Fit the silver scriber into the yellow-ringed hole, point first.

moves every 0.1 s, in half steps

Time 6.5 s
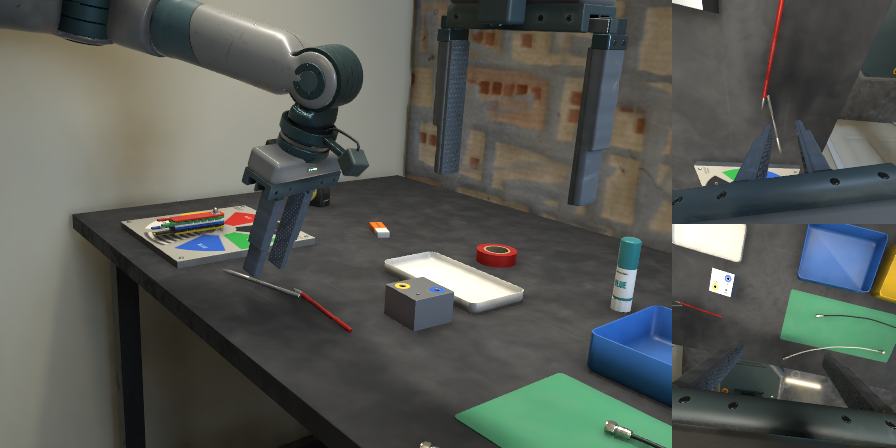C516 R539529395500600500566500425128e547471310 L479575465473594520439500421036e419491477

L488534539
L494534520
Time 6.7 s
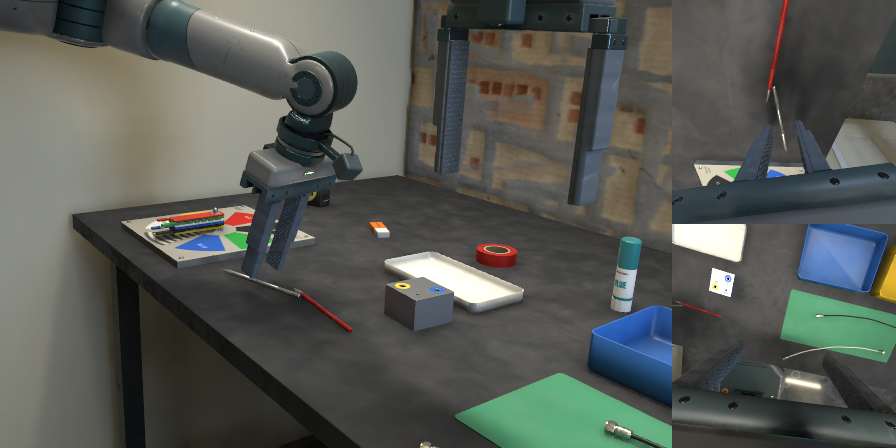C516 R539529395500600500566500425128e547471310 L478578469473594521438499421036e417492478

L495528508
L496518502
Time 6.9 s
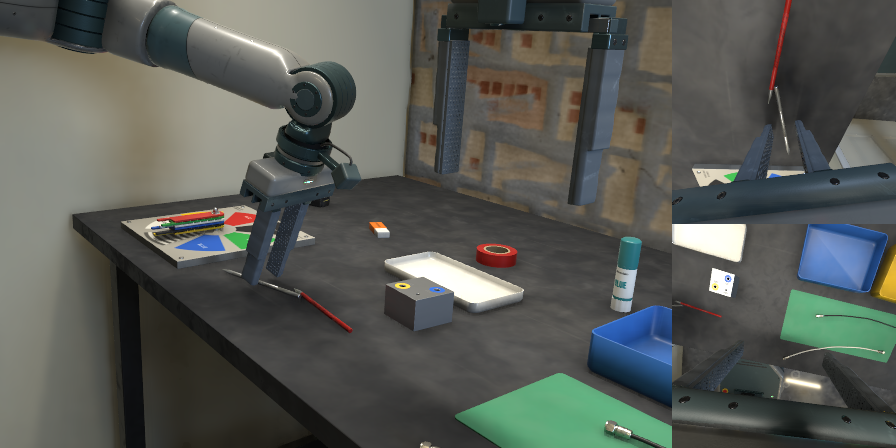C516 R539529395500600500566500425128e547471310 L478580470472594521438499421036e417494478

L498510500502500498500
hold
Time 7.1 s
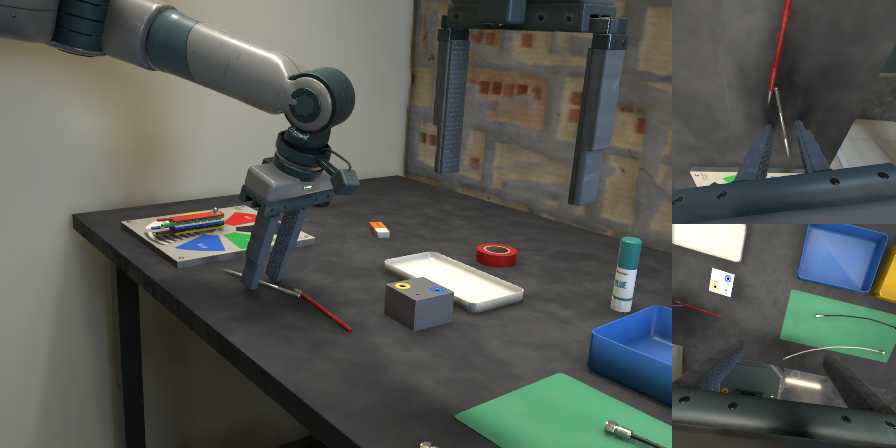C516 R539529395500600500566500425128e547471310 L478582470473594521438500421036e417494478

hold
hold
